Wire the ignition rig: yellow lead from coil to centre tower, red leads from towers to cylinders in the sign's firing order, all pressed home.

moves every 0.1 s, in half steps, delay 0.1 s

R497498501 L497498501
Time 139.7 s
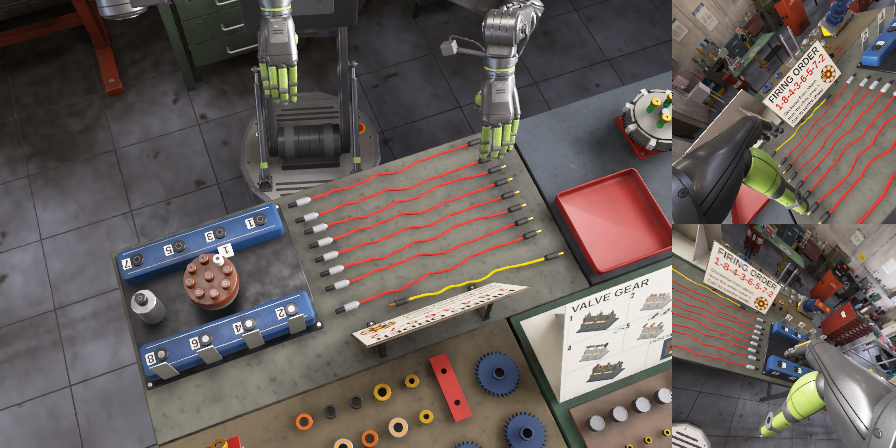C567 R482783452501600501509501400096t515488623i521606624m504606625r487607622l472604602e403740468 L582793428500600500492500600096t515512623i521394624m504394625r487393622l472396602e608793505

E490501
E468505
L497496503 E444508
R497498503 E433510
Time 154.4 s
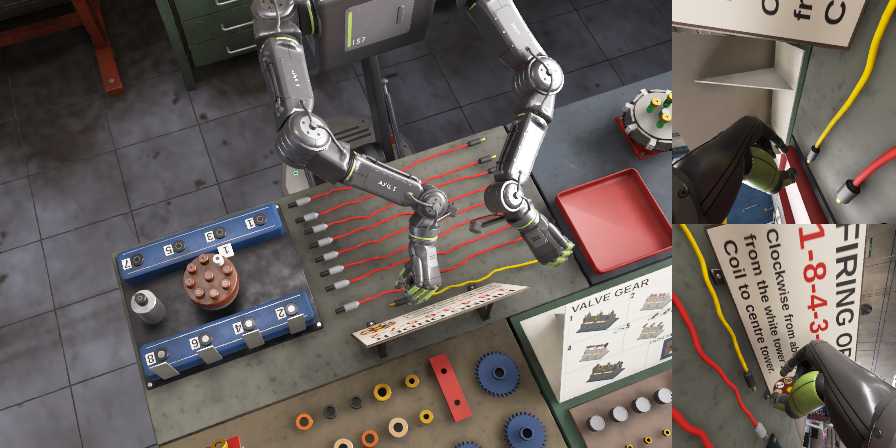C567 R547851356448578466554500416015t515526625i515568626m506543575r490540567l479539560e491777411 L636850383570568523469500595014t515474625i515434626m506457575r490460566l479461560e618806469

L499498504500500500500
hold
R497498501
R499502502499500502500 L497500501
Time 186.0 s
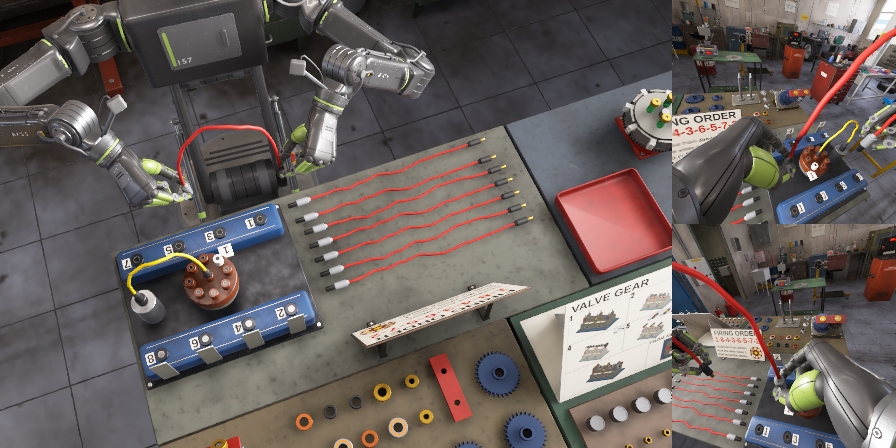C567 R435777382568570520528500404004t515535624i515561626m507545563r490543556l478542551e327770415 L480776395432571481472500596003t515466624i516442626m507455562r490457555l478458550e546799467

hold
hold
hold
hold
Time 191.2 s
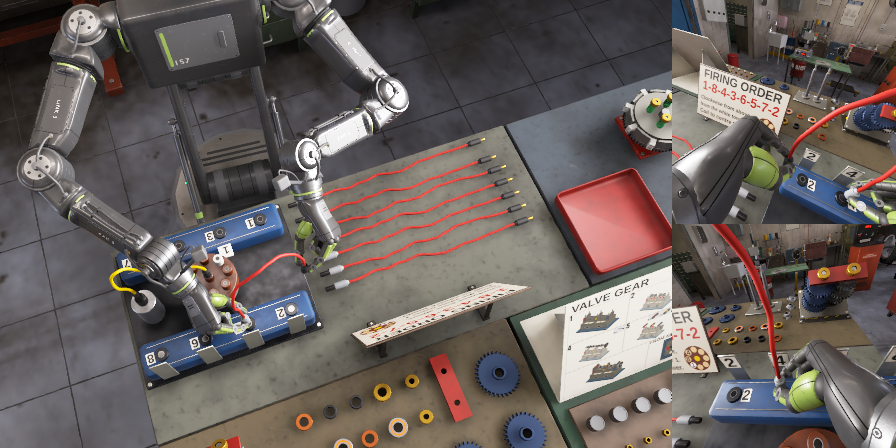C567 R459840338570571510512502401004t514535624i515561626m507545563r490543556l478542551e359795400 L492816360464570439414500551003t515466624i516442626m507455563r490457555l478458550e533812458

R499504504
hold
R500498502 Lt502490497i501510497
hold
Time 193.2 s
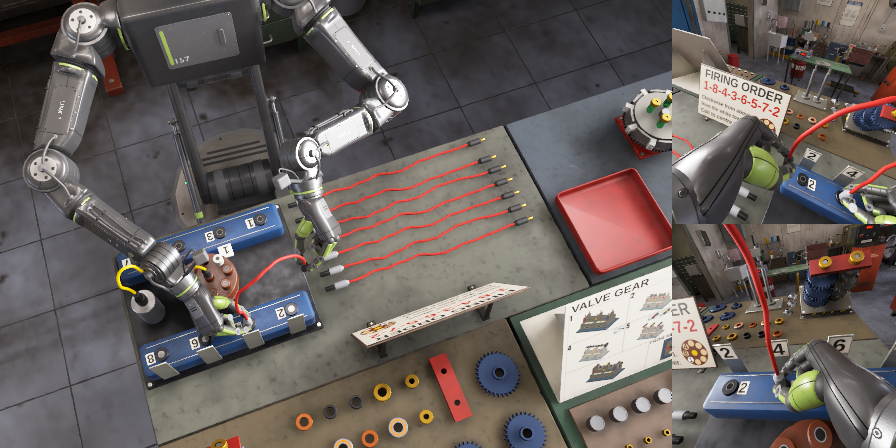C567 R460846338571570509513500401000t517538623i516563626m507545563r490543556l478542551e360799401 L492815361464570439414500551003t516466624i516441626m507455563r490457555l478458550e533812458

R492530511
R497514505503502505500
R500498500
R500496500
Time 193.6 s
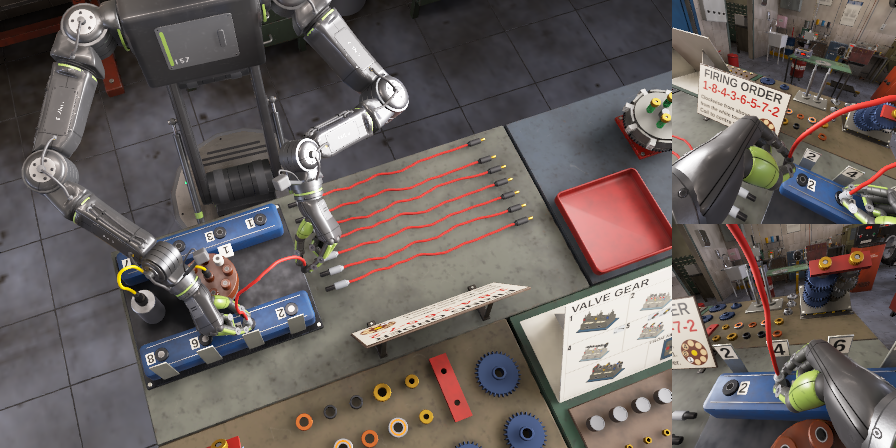C567 R460846338571570509513500401001t516538623i516563626m507545563r490543556l478542551e360799401 L492816360464570439414500551003t516466624i516441626m507455563r490457555l478458550e533812458

R498498500
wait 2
Rt504526488i505471487
Rt501509497i501489497
Rt500499500i500501500
Rt500497500i500503500
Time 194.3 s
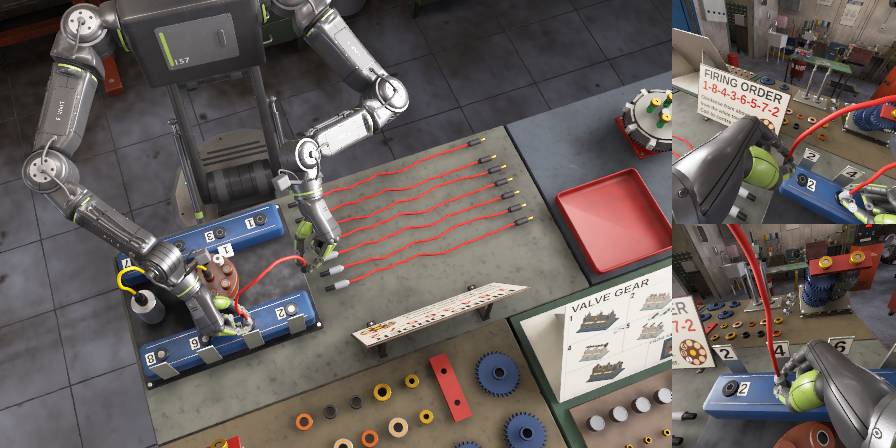C567 R460846338570571510512501401002t515537623i516562626m507545563r490543556l478542551e360798400 L492815360464570439414500551003t516466624i516441626m507455563r490457555l478458550e533812458

Rt500496500i500505500
Rt500493500i500505499m500498503r500498504l501498502
Rt499493501i499502500m500498507l500499502
Rt500496501i500499500m499499508r500498507l501498506
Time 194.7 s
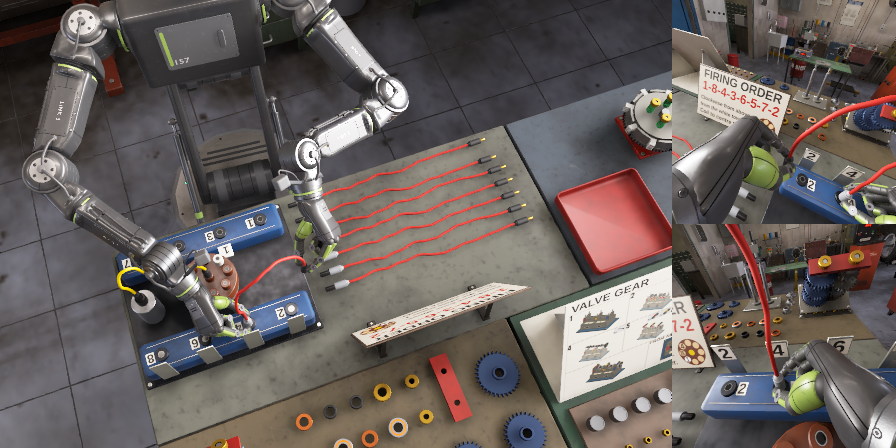C567 R460846338570571510512501401009t515532624i516567626m507545563r490543556l478542551e360798400 L492816360464570439414500551003t516466624i516441626m507455563r490457555l478458550e533812458

Rm499500506r500500504l500499503
R499494504i500498500m500500502r500500503
R498486502m500500502r500500502l500499503 L494494501
R491456496m500500502r500500502l501499503 L468470498
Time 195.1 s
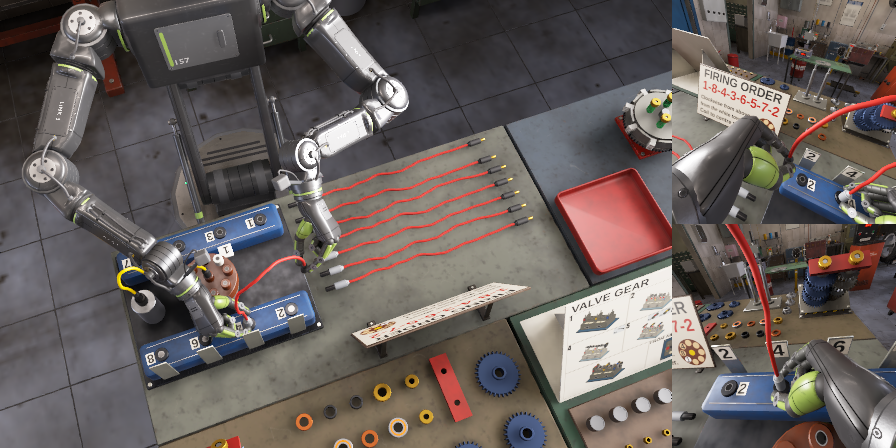C567 R460846338570571510512502401012t515528625i516566626m506543571r490541562l478540556e360798400 L492816360464570439414500551003t516466624i516441626m507455563r490457555l478458550e533812458

R484426489r500500502 L436448493
R486408479m500500502r500500502l500500502e498450491 L410454492
R490406471e510450490 L398474489
R479410471500498500500r500499501e503460495 L396488489
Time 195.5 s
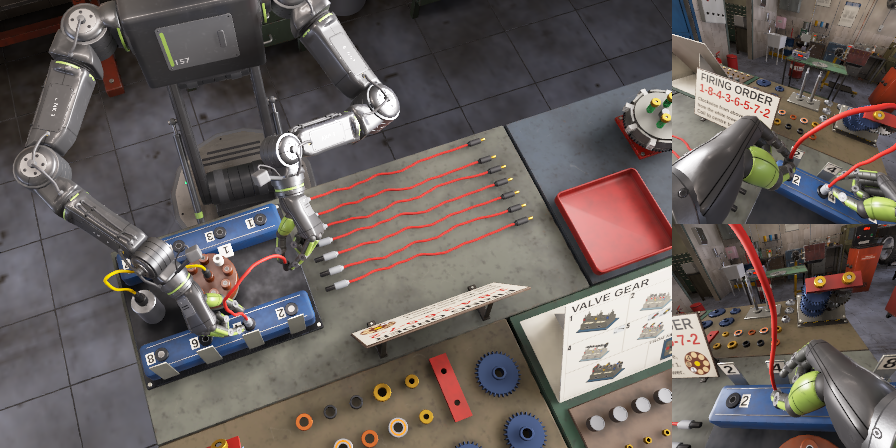C567 R458833335570571509512501401012t515528625i515566626m506543573r490541565l479539559e358792399 L480808359464570439414500551003t516466624i516441626m507455563r490457555l478458550e526809450

R462418476500496500500e486470499 L396494489500500498500e426488450
R435436489498496500500e462480508 L396498489e424484454
R416454501498494498500e440494516 L402502490
R406470509500492498500e432502523 L433526497t500491497i502511496
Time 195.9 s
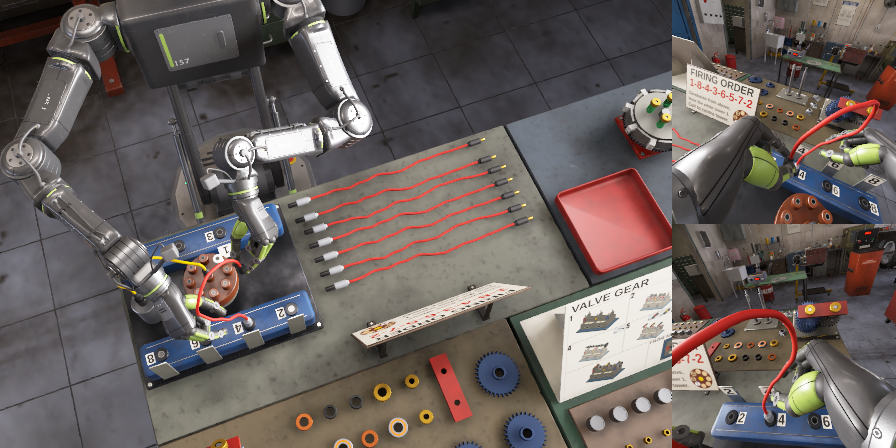C567 R449817329569571510514501401012t515528625i515566626m506543574r490540566l478539560e354784400 L458807356465571439414501551003t516466624i516441626m507455563r490457555l478458550e510807439

R405480513500492500500e434504525 L469550500
R409482514500494500500e438502526 L495556503
R420482514500494500500 L504540503
R449486510 L504522503
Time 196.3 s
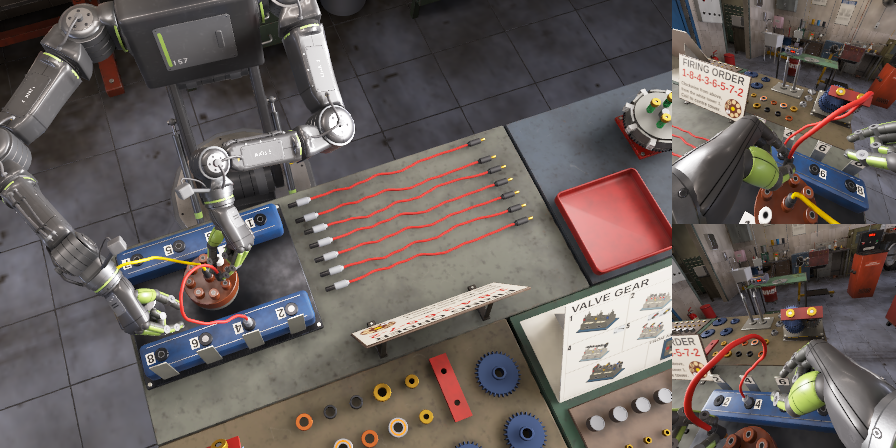C567 R429812331569571514519501402012t515528625i515566626m506543574r490540566l478539560e339784405 L448815355465571439414501551003t515467624i516442625m507455563r490457555l478458550e503810438

hold
R502500502500498500500
L504498503
hold
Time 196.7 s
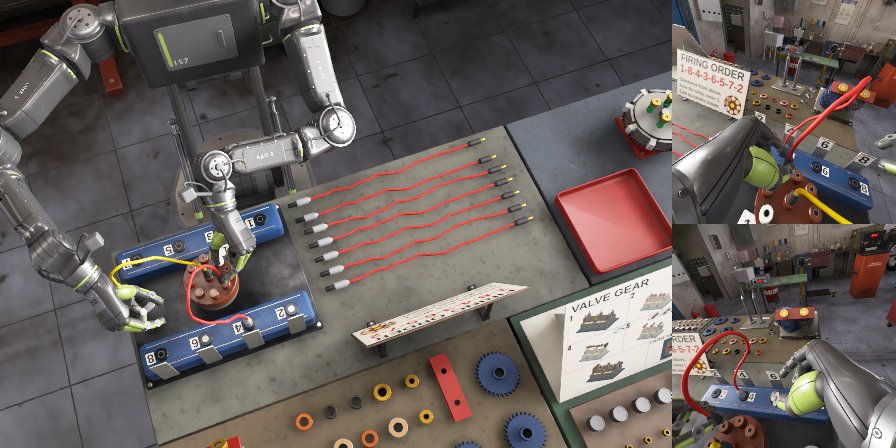C567 R422810332569571515521500402012t515528625i515566626m506543574r490540566l478539560e335785407 L449819355465571439414501551003t515467624i516442625m507455563r490457555l478458550e504812438

Lt501489497i501509497
hold
R501496504 L501496504
R503496505 L503496505
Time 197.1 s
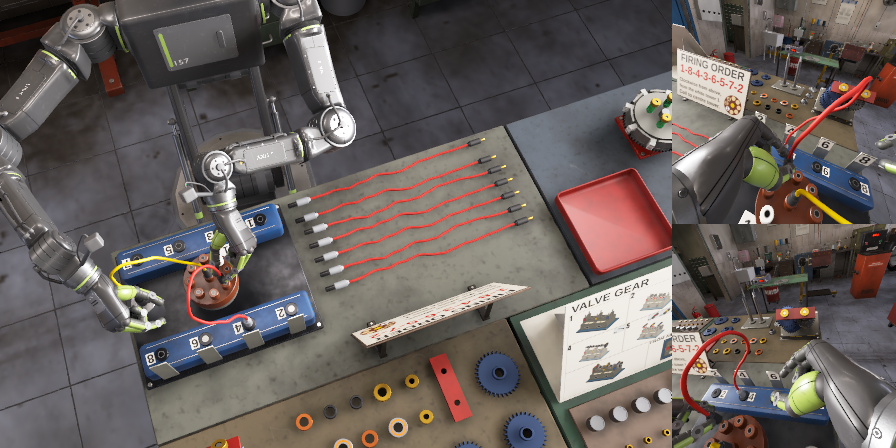C567 R422811332569571515521500402012t515528625i515566626m506543574r490540566l478539560e335785407 L449819355465571439414501551003t515467624i516442625m507455563r490457555l478458550e504812438

hold
hold
hold
L501502506
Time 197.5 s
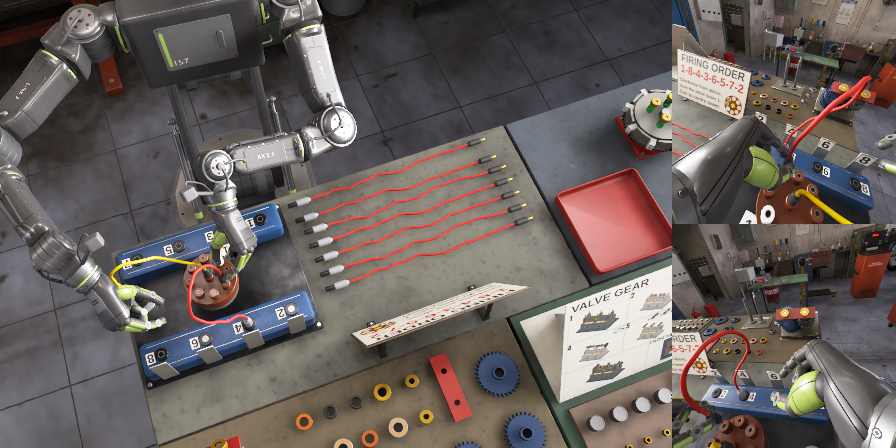C567 R422810332569571515521500402012t515528625i515566626m506543574r490540566l478539560e335785407 L449818355465571439414501551003t515466624i516442625m507455563r490457555l478458550e504812439

L502506509
L503510507
L503508505
L502508502
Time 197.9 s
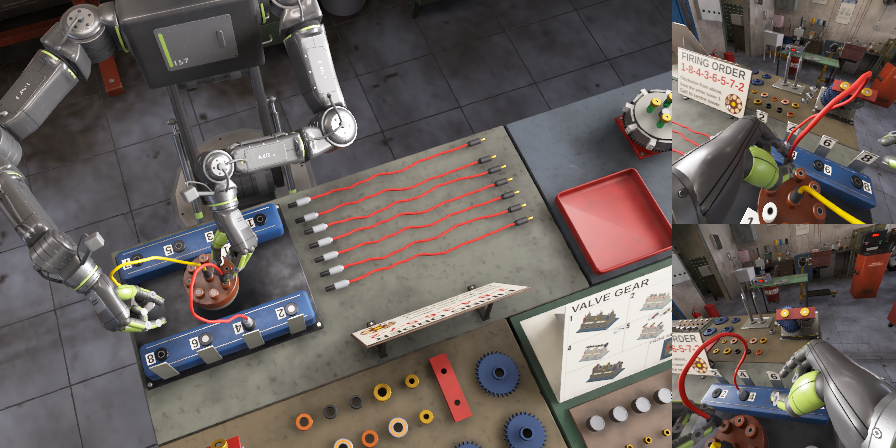C567 R422810332569571515521500402012t515528625i515566626m506543574r490540566l478539560e335785407 L449820356465571439414501551003t515466624i516442625m507455563r490457555l478458550e504813439

L502506502
L502504502
L501504504
L501506504
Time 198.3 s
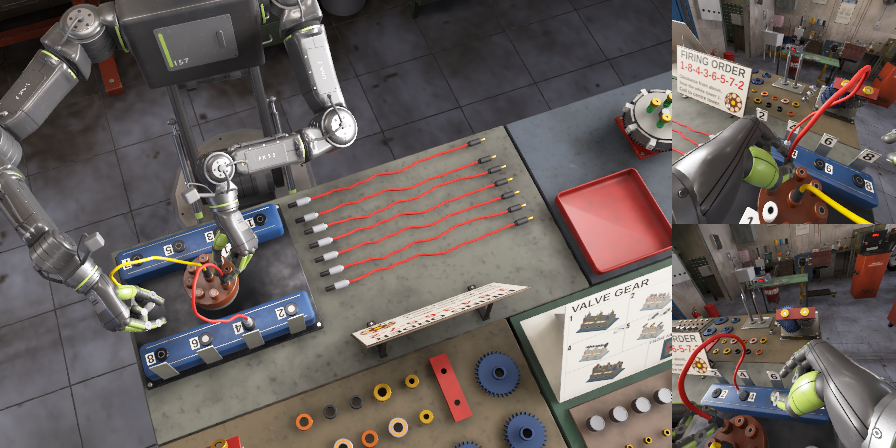C567 R422810332569571515521500402012t515528625i515566626m506543574r490540566l478539560e335785407 L449822356465571439414501551003t515466624i516442625m507455563r490457555l478458550e504814440

L502506502
L502502502
L502498502
Lt502487496i502512496
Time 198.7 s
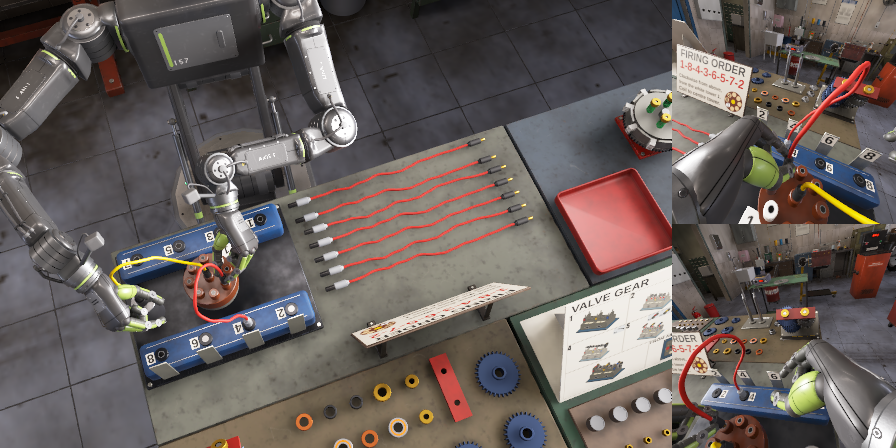C567 R422810332569571515521500402012t515528625i515566626m506543574r490540566l478539560e335785407 L449823356465571438414501551003t515466624i516442625m507455563r490457555l478458550e504815440

Lt502490497i502510497m500500499
hold
Lt501490497
hold
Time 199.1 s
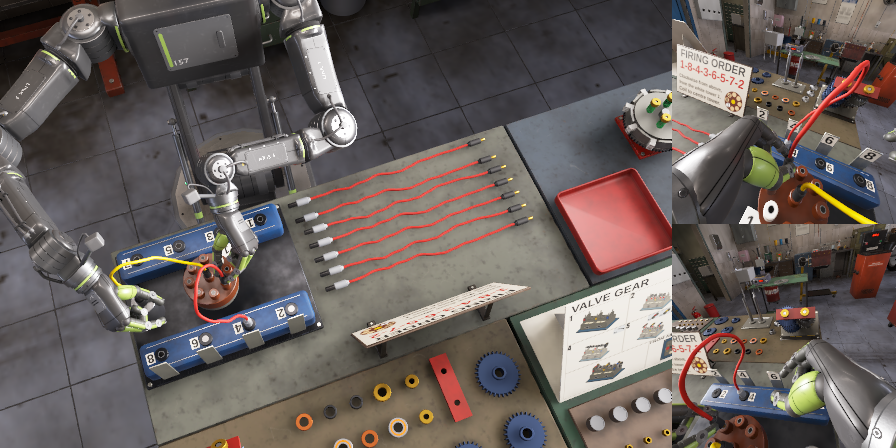C567 R422810332569571515521500402012t515528625i515566626m506543574r490540566l478539560e335785407 L449823356465571439414501551003t516466624i516442626m507455562r490457555l478458550e504815440

Lt501488496i501512496m500500501l500500501
L502502502t501484495i502516494
L500508502t502483494
L499520504i503517493
L499528506t502480492i504521491
L496530509t502476490i505524489
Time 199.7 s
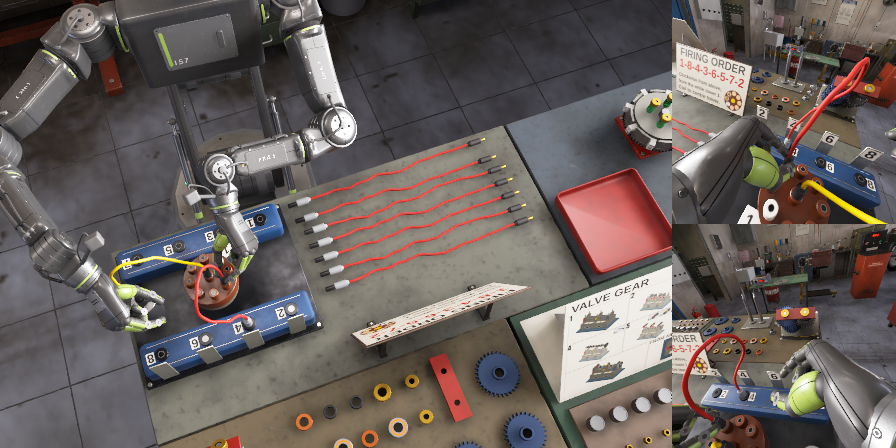C567 R422810332569571515521500402012t515528625i515566626m506543574r490540566l478539560e335785407 L449825356465570438414502551002t517466624i516442625m507455563r490457556l478458551e504816440

L492532509t502473488i505527487l501500500
L496530501t501470486i505530484
L499530494t502467484i507534481
L505530497t502466483i507536480e504502503
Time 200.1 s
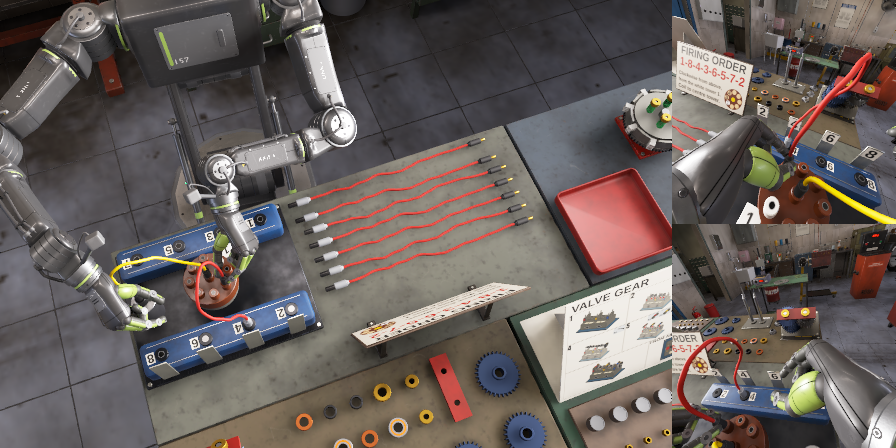C567 R422810332569571515521500402012t515528625i515566626m506543574r490540566l478539560e335785407 L449826356465569437414502550001t518465623i516442625m507455563r490457556l478458551e504817441

L509524504i507535480
L509524508
L503522513
L500522510
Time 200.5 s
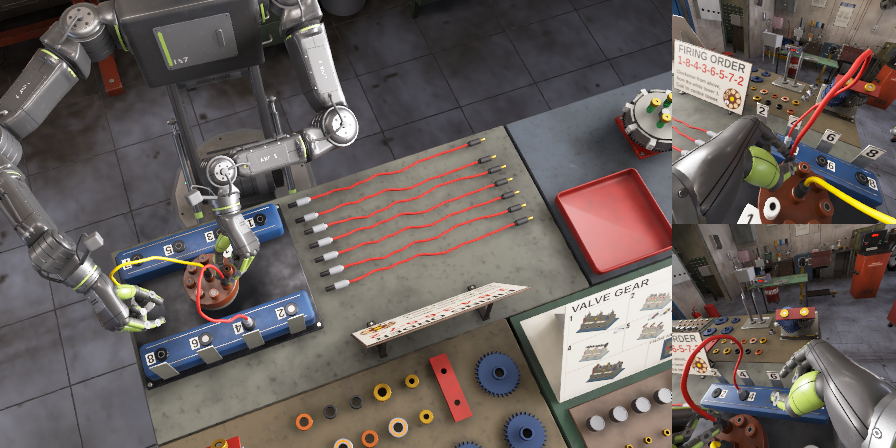C567 R422810332569571515521500402012t515528625i515566626m506543574r490540566l478539560e335785407 L449827356464569437414502551002t519465624i517443625m507455563r490457556l478458551e505817442

L497520505
L497508504
L498496502
L500494500
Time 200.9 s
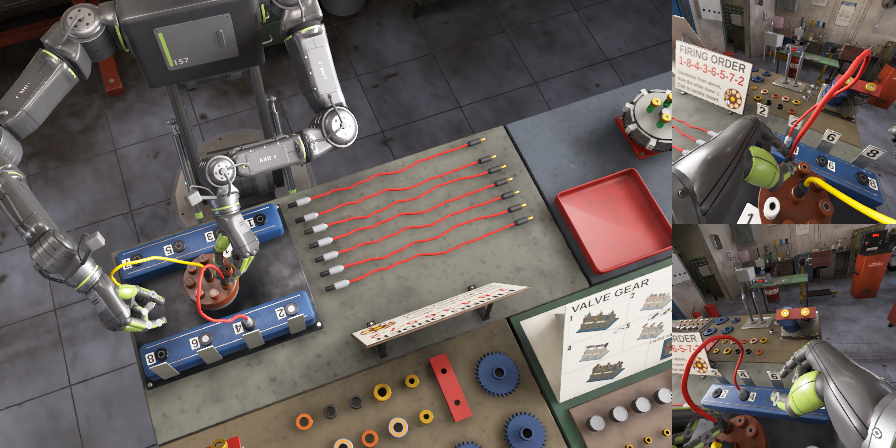C567 R422810332569571515521500402012t515528625i515566626m506543574r490540566l478539560e335785407 L449826356465570438414502551001t518465624i516442625m507455563r490457556l478458551e505817441

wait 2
Lt502475490i505525489m500500499
Lt501491497i502509497m500500499
Lt500501500i500499500m500500501
Lt500503500i500497500m500500501
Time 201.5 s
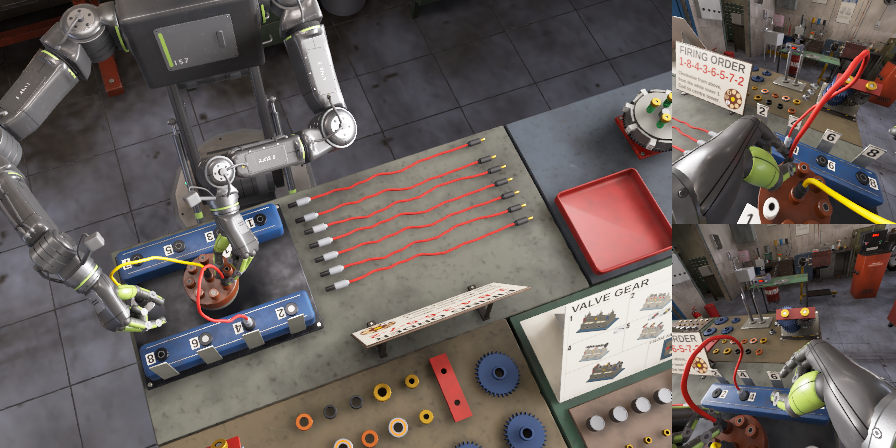C567 R422810332569571515521500402012t515528625i515566626m506543574r490540566l478539560e335785407 L449826356465571439414501551003t517466624i516441626m507455562r490457556l478458551e504816441

Lt500505500i499496500
Lt499505500i499495499m500501505r500502504l501502502
Lm500500504r500501503l501503503
Lt499501500i500498500m500501507r500502507l501502506
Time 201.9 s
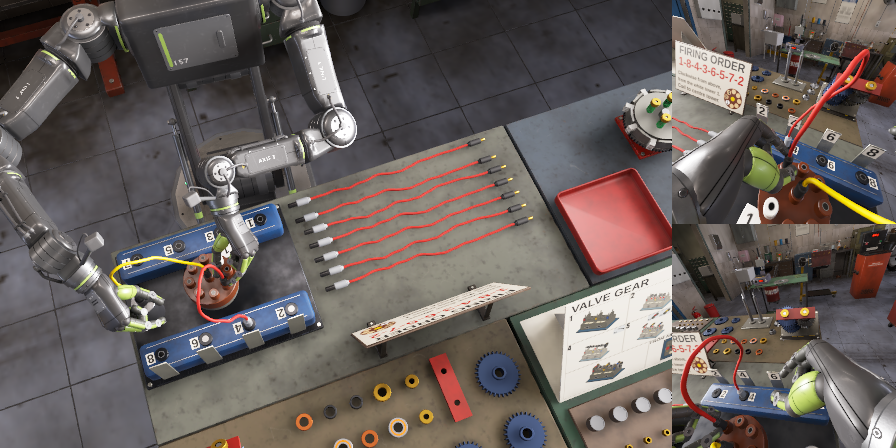C567 R422810332569571515521500402012t515528625i515566626m506543574r490540566l478539560e335785407 L449826356465571439414501551010t516471624i515437625m507456566r490458557l479459552e504816441

Lm499499504r500501504l500501505
L502494502m500500502
R502490502 L507490507m500500502r500500502l500500502
R503450505500500502500 L532472525m500500502r500500502l500500502
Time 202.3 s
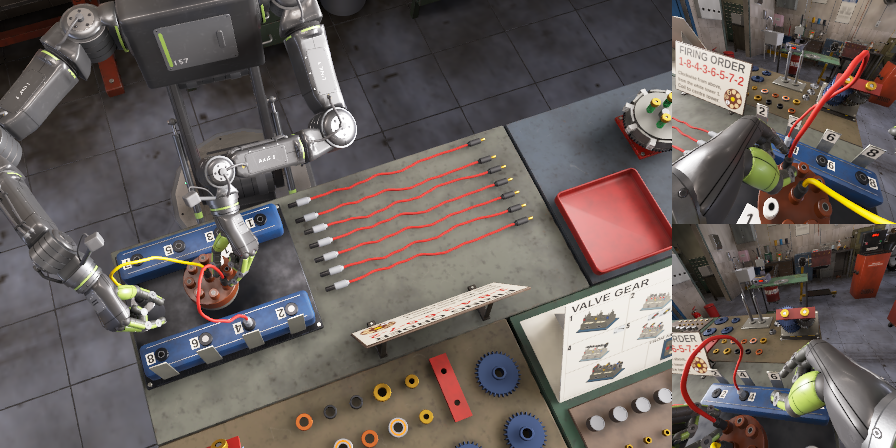C567 R422810332569571515521500402012t515528625i515566626m506543574r490540566l478539560e335785407 L449825356465571439414501551011t516471624i515435625m506455570r490459562l478461557e504816441

R506410509499500506500 L561454539r500500502e558484518
R521404519494500517500 L588444530500502498500m500500502r500500502e571474523
R534424525494500531500 L598444510503504495500e569466522
R538444526492500537500 L600444498508512489500r500501501e563456519
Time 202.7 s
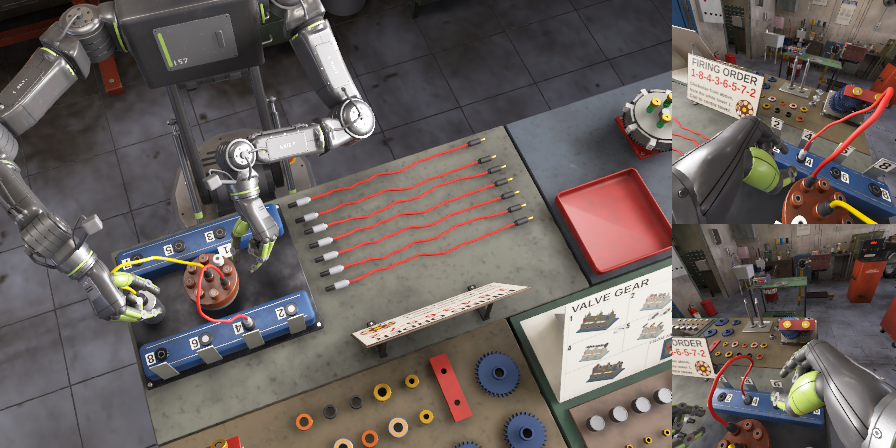C567 R424795334563577513521500402012t515528625i515566626m506543574r490540566l478539560e337777406 L463816361465571439414502552011t516471624i515435625m506456573r490459565l478461559e515814444

R536458526492500539500 L595444495514520482500m500501501r500501501e560448518
R533468527492500539500 L586446497517524477500e554442517
R533472527490500537500 L576450499517526477500
R535474528490500537500 L571454502517526477500
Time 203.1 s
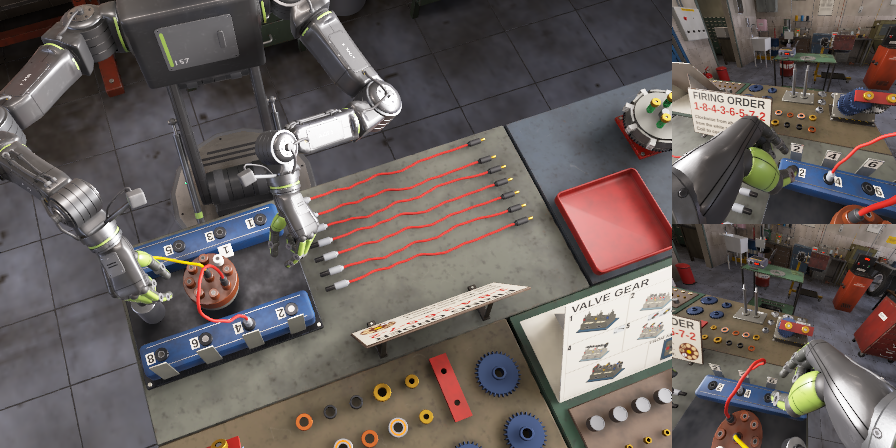C567 R431787338538592508521500402012t515528625i515566626m506543574r490540566l478539560e346764404 L482806361468582452423507564010t516471624i515435625m507457574r490460566l478461559e528803449

R537476528492500537500 L567456503517524477500
R537476528492500537500 L565458503517524475500
R535476528492498537500 L563460503517526475500
R535478528492500539500 L559460502517526475500
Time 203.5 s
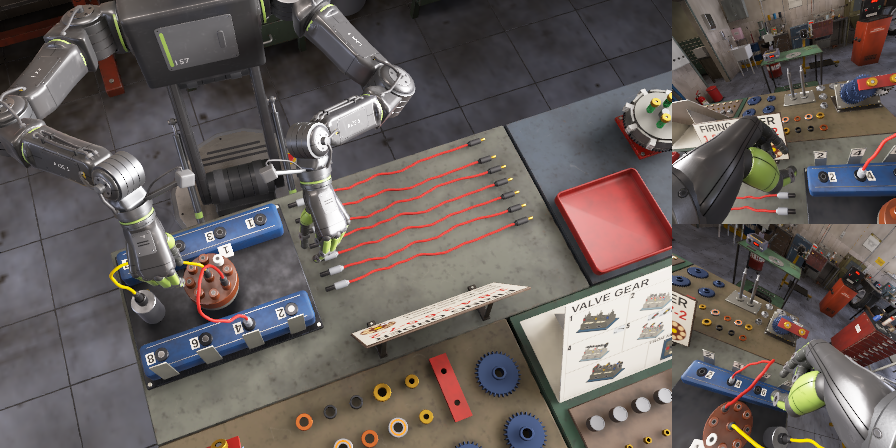C567 R438783344512599503522500402012t515528625i515566626m506543574r490540566l478539560e359755403 L497797361476592469438509578010t516471624i515435625m507457574r490460566l478461559e534793451

R532480525491500535500e571460510 L559460502517524477500
R521486519494500521500 L558460504517524475500
R505492507498500508500 L556462503517526475500
L553462503517526475500
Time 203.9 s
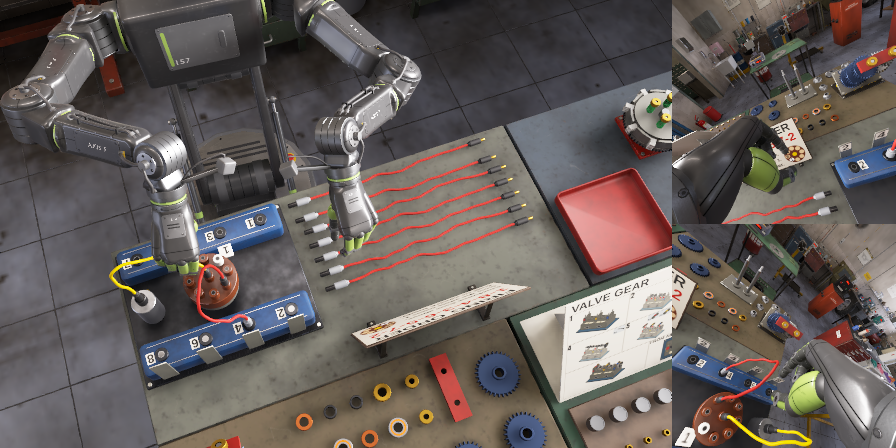C567 R443780348491600498522500402012t515528625i515566626m506543574r490540566l478539560e372747405 L511789363488598486455508589010t516471624i515435625m507457574r490460566l478461559e536783452

L553462501517526475500
L555462503515526475500
L552466505515524478500
L534478505509514486500
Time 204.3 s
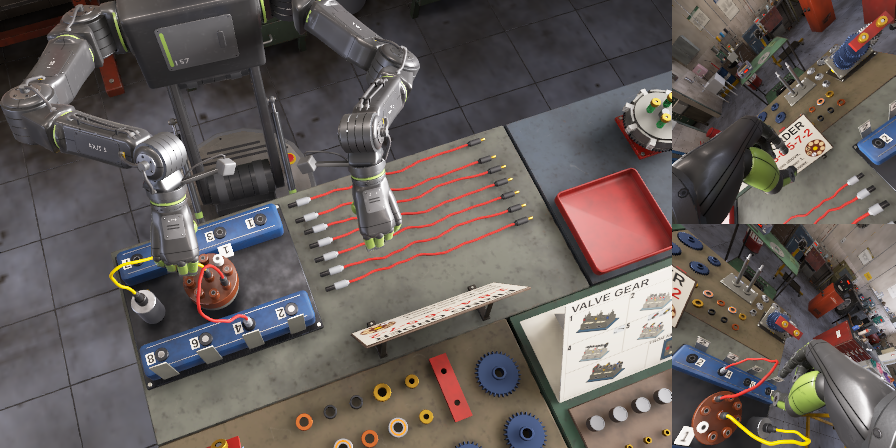C567 R443780347491600498522500402012t515528625i515566626m506543574r490540566l478539560e373747405 L524781363504600499474502597010t516471624i515435625m507457574r490460566l478461559e535774451

hold
L498496502500500498500
hold
hold
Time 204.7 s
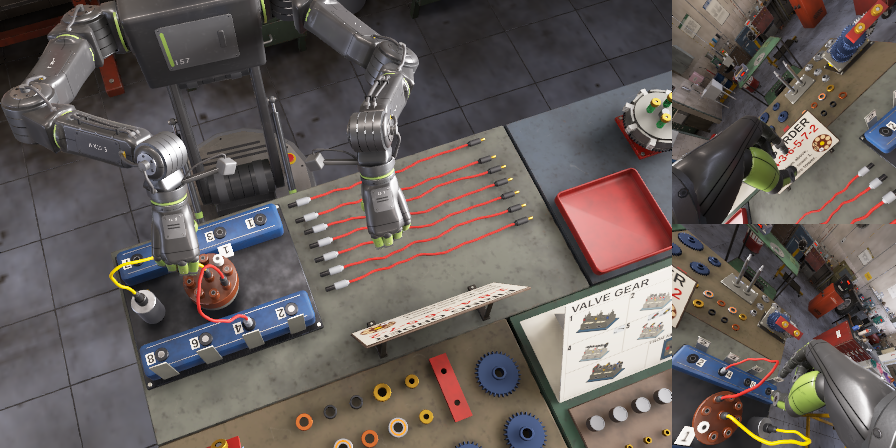C567 R443780347491600498522500402012t515528625i515566626m506543574r490540566l478539560e373747405 L527780363508600502478500598010t516471624i515435625m507457574r490460566l478461559e534771450

hold
hold
L498500502
R496500501 L496500501
hold
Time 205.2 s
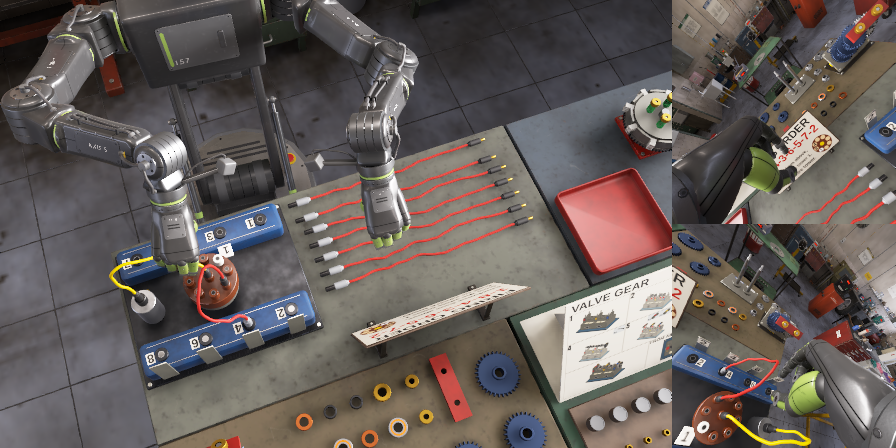C567 R443780347491600498522500402012t515528625i515566626m506543574r490540566l478539560e373747405 L527780363508600502478500597010t516471624i515435625m507457574r490460566l478461559e534771450

hold
hold
hold
B500506502
B499516506
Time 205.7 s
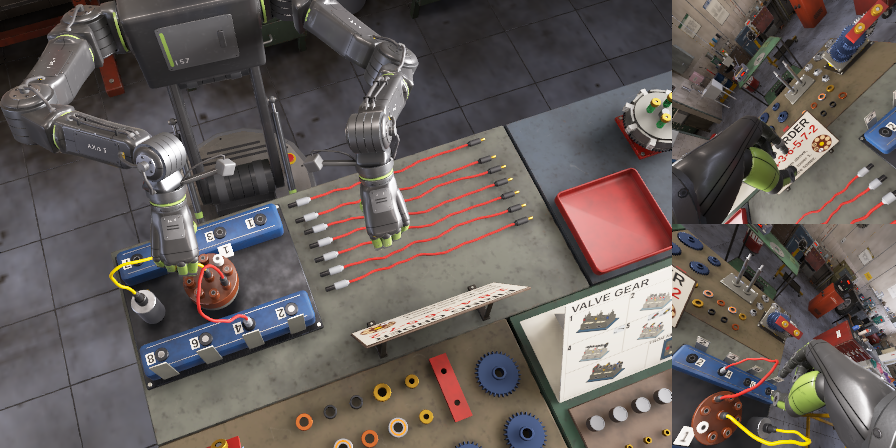C567 R443780347491600498522500402012t515528625i515566626m506543574r490540566l478539560e372747405 L526780363508600502478500597010t516471624i515435625m507457574r490460566l478461559e533771450

B498527510
B497537514
B497546518
B496553521
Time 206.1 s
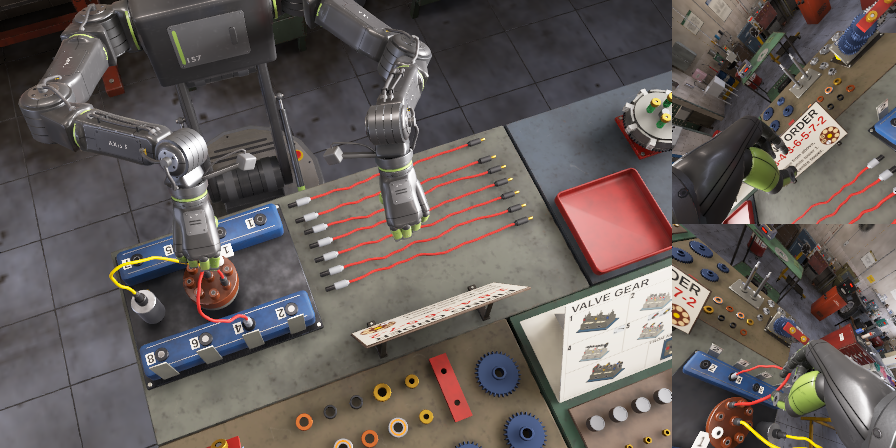C567 R455780351492600498525500403012t515528625i515566626m506543574r490540566l478539560e385747407 L539780369509600502475500597010t516471624i515435625m507457574r490460566l478461559e545771457

B496557522
B496558522
B496556522
B496554521
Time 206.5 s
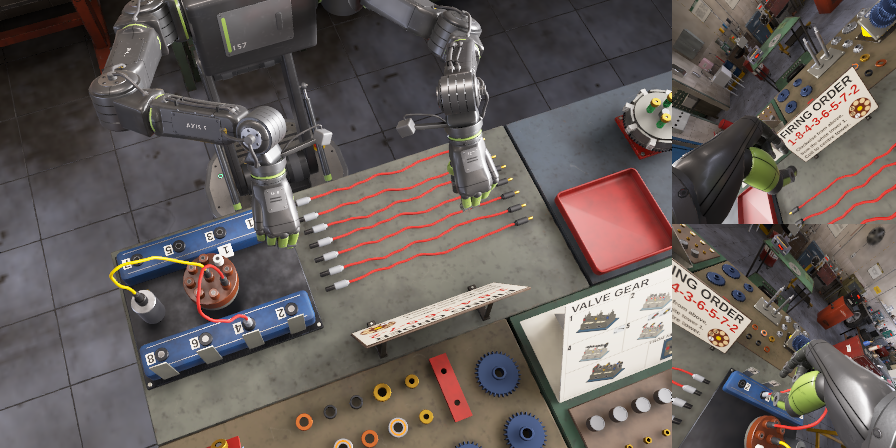C567 R489780362491600497531500405012t515528625i515566626m506543574r490540566l478539560e413747413 L571780386508600502469500595010t516471624i515435625m507457574r490460566l478461559e569771473

B496549519
B497542516
B498532513
B499522508
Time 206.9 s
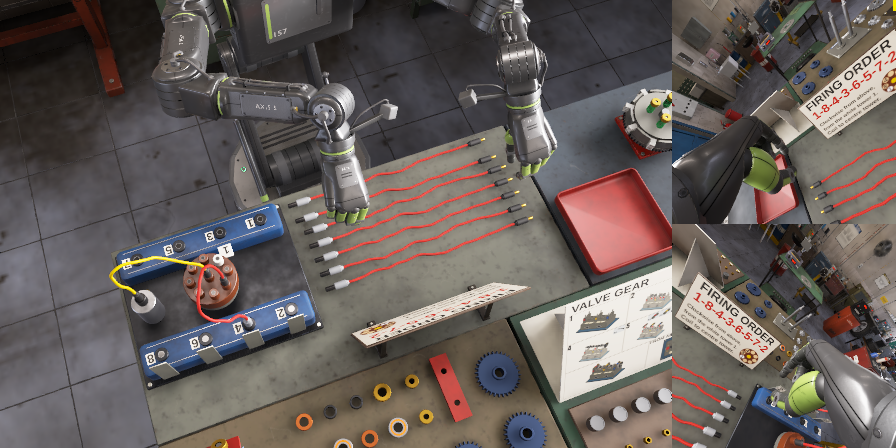C567 R517780374491600497536500407012t515528625i515566626m506543574r490540566l478539560e438747420 L597780402508600503463500593010t516471624i515435625m507457574r490460566l478461559e591771489

B499511504
hold
hold
hold
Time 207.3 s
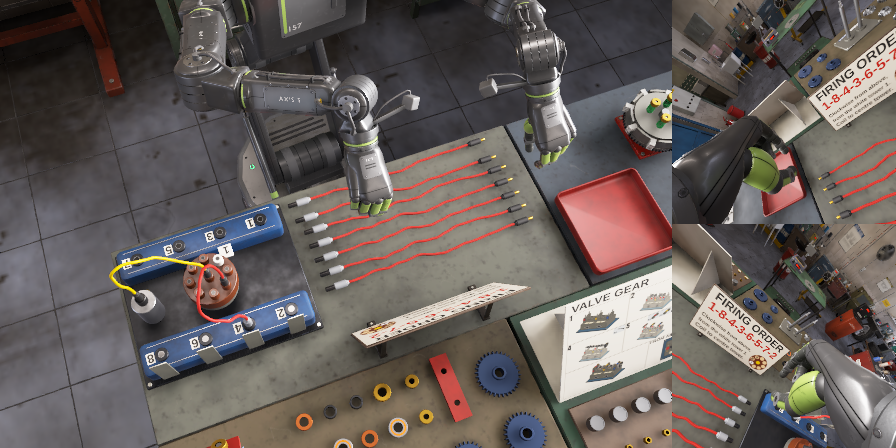C567 R524780377491600497538500407012t515528625i515566626m506543574r490540566l478539560e444747422 L604780407508600503462500592010t516471624i515435625m507457574r490460566l478461559e596771493

hold
R506496507
hold
hold
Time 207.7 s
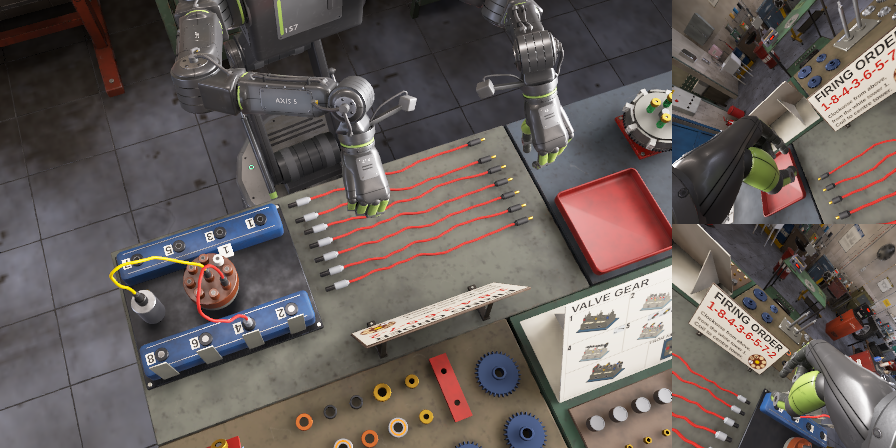C567 R524780377492600497538500407012t515528625i515566626m506543574r490540566l478539560e445747422 L604780407508600503462500593010t516471624i515435625m507457574r490460566l478461559e596771494

hold
R490542494496500511500t500498500i500501500 L502538501504500489500t499502500i499498500
R485586488491500522500i500502500 L511578500509500478500
R487608484490502526500 L515600499511500472500
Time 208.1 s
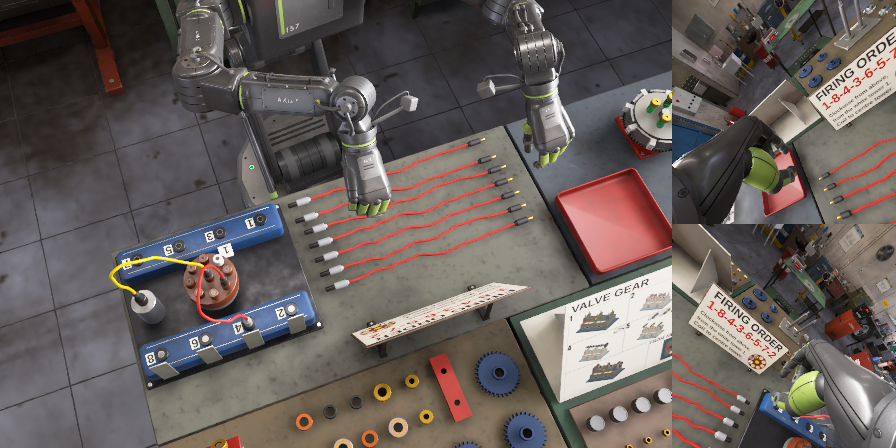C567 R523782377489599496538500407012t515528625i515566626m506543574r490540566l478539560e445748422 L604783407511599504462500593011t516471624i515435625m507457574r490460566l478461559e597773494

R487604484490502526500e523534491 L517598500511500472500i500499500
R486602486490500526500e526534493 L515598501510500474500
R483602487487500527500e531540492 L513596501510502474500
R483602487488502525500e536544495 L513594501510502474500
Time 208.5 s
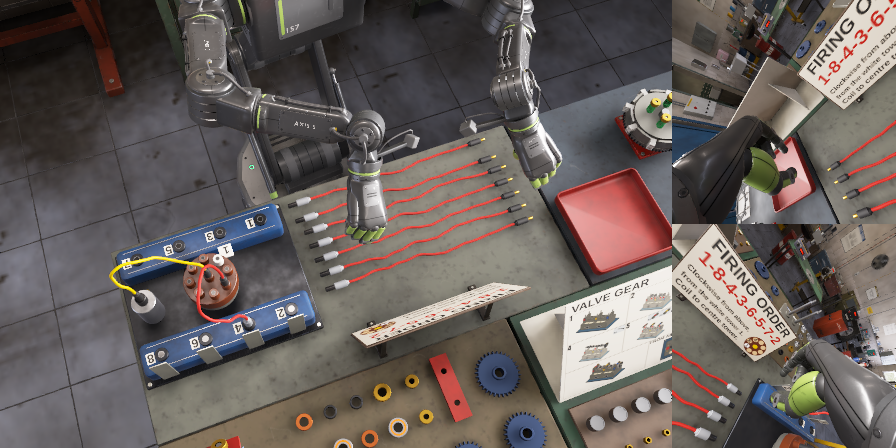C567 R520806373469595489537501407014t515526625i515568626m506543574r490540566l478539560e449755420 L609805406530595512462500592013t515473624i515434625m507457574r490460566l478461559e598783495

R484604485490502526500 L513596501512500475500
R485602484490500526500 L513598501513500473500
R485602484488500525500 L515596499511502472500e485536488
R484600485488500525500 L515596501510500474500e482536487
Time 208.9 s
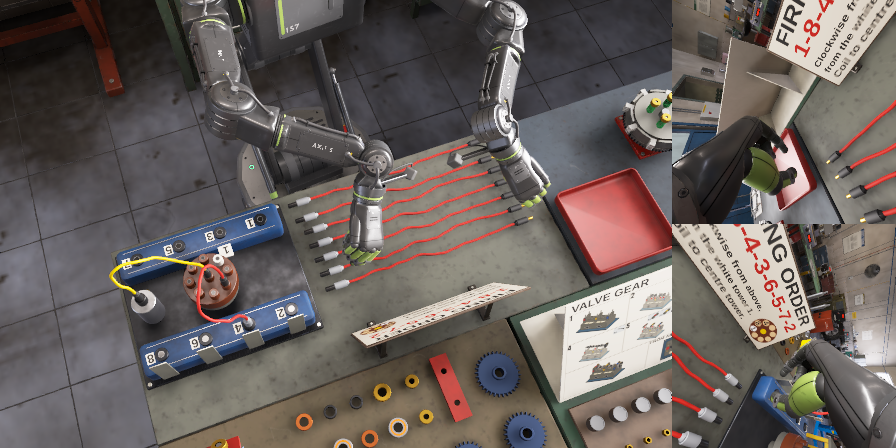C567 R516828370452586482536501407014t515526625i515568626m506543574r490540566l478539560e457766419 L613825406548586520462500593013t515473624i515433625m507457574r490460566l478461559e597791495

R486596486489500524500 L515590501509500476500e477538483
R487582489490500520500e538576512 L510578502508502479500e477536483
R488568491494500517500 L508562501506502483500
R491538496496500511500 L504534501502500488500
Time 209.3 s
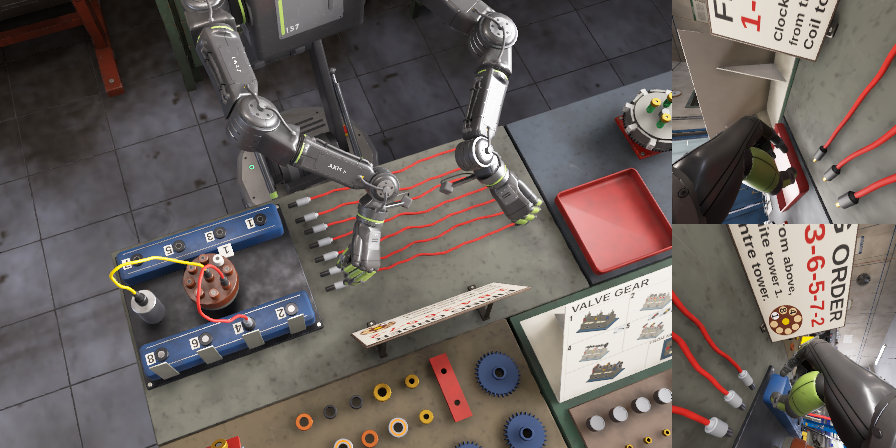C567 R513848366437574476536500407014t515526625i515568626m506543574r490540566l478539560e465779420 L618844406562574525463500593013t515473624i515433625m507457574r490460566l478461559e593799492

L499510502
hold
hold
hold
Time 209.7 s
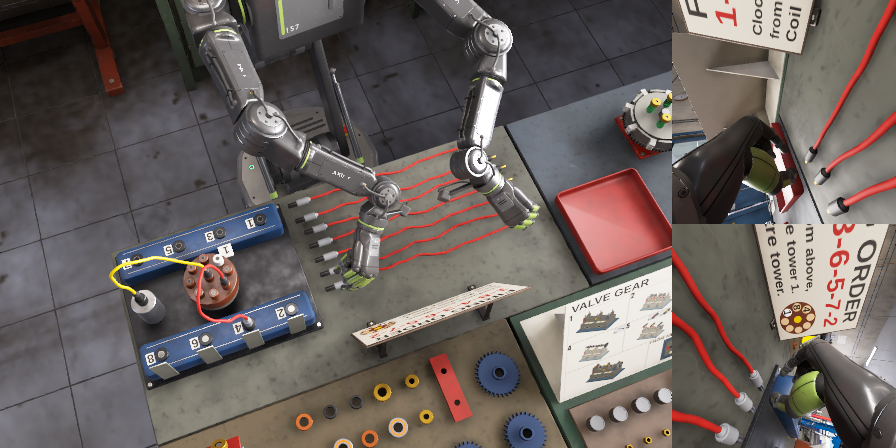C567 R512854366434570474536500407014t515526625i515568626m506543574r490540566l478539560e468784422 L619849406566570526463501593013t515473624i515433625m507457574r490460566l478461559e591801491

hold
R499522502501502498500 L494520500
R500544504 L490540498
R500550504500502500500 L492548499
